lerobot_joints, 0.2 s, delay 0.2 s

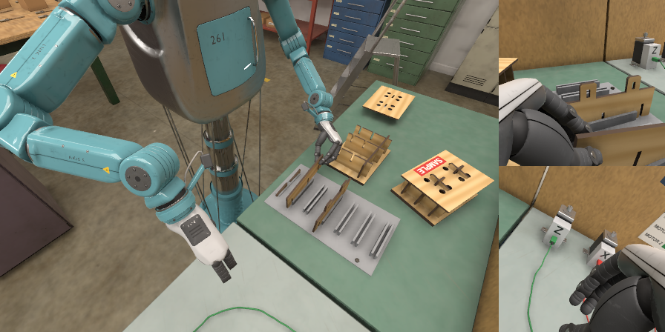R joints 15 68 -27 108 43 -55 53, 450 -396 1116, 3 14 -99, 97 -26 0, 23, tips 15 28 124, 21 65 126, 4 66 125. L joints 8 30 -41 86 59 -16 19, 418 92 967, 5 -69 -72, -99 5 -12, 0, tips 17 -38 124, 21 -54 126, 4 -52 125. Torso joints 553. Base. Camera 622 -494 1587, -45 49 -74, 75 66 -2
{"right_j1.pos": 15.2, "right_j2.pos": 67.6, "right_j3.pos": -27.4, "right_j4.pos": 108.4, "right_j5.pos": 42.8, "right_j6.pos": -55.3, "right_j7.pos": 52.9, "right_grip.pos": 23, "right_thumb_x.pos": 14.8, "right_thumb_y.pos": 28.0, "right_thumb_z.pos": 124.5, "right_index_x.pos": 20.9, "right_index_y.pos": 65.3, "right_index_z.pos": 125.7, "right_middle_x.pos": 3.8, "right_middle_y.pos": 65.8, "right_middle_z.pos": 125.0, "left_j1.pos": 8.5, "left_j2.pos": 30.1, "left_j3.pos": -41.1, "left_j4.pos": 85.7, "left_j5.pos": 58.9, "left_j6.pos": -15.6, "left_j7.pos": 18.8, "left_grip.pos": 0, "left_thumb_x.pos": 16.5, "left_thumb_y.pos": -37.6, "left_thumb_z.pos": 124.3, "left_index_x.pos": 21.4, "left_index_y.pos": -53.7, "left_index_z.pos": 125.5, "left_middle_x.pos": 4.4, "left_middle_y.pos": -52.2, "left_middle_z.pos": 125.0, "t1.pos": 552.9, "forward.pos": 0.0, "left.pos": 0.0, "turn_left.pos": 0.0}

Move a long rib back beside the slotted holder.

{"right_j1.pos": 15.2, "right_j2.pos": 67.7, "right_j3.pos": -27.4, "right_j4.pos": 108.4, "right_j5.pos": 42.9, "right_j6.pos": -55.3, "right_j7.pos": 53.0, "right_grip.pos": 24, "right_thumb_x.pos": 14.7, "right_thumb_y.pos": 27.8, "right_thumb_z.pos": 124.5, "right_index_x.pos": 20.9, "right_index_y.pos": 64.7, "right_index_z.pos": 125.7, "right_middle_x.pos": 3.7, "right_middle_y.pos": 65.8, "right_middle_z.pos": 125.0, "left_j1.pos": 9.7, "left_j2.pos": 28.1, "left_j3.pos": -43.4, "left_j4.pos": 81.9, "left_j5.pos": 60.0, "left_j6.pos": -13.3, "left_j7.pos": 17.0, "left_grip.pos": 0, "left_thumb_x.pos": 17.9, "left_thumb_y.pos": -56.6, "left_thumb_z.pos": 117.0, "left_index_x.pos": 20.3, "left_index_y.pos": -42.8, "left_index_z.pos": 121.2, "left_middle_x.pos": 4.3, "left_middle_y.pos": -44.6, "left_middle_z.pos": 120.9, "t1.pos": 552.9, "forward.pos": 0.0, "left.pos": 0.1, "turn_left.pos": 0.0}
